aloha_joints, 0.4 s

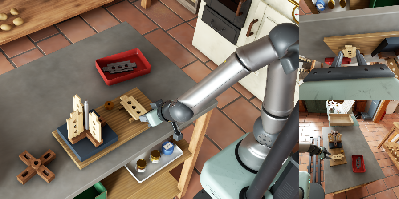R joints -17 7 42 136 -72 39 116, 360 278 69, 64 1 -77, -1 100 0, 42. Torso joints 371. Base. Camera -283 911 1183, 47 -46 -75, -62 -78 9
[-0.299, 0.118, 0.734, 2.371, -1.258, 0.688, 2.026, 0.38, 0.371, 0.000, 0.000, 0.000]

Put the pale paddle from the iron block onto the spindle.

[-0.323, 0.219, 0.702, 2.380, -1.423, 0.707, 2.175, 0.38, 0.371, 0.000, 0.000, 0.000]
